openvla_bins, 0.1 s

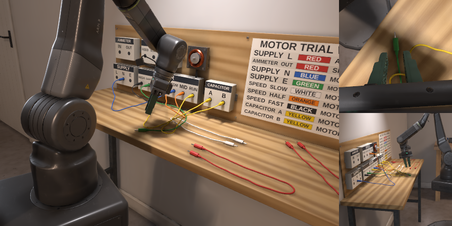R -73 -13 845, -38 88 28, -11 -34 93, 24. Base. Camera 1187, 5 -94 -34

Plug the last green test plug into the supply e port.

126 135 131 126 124 139 56 128 128 128
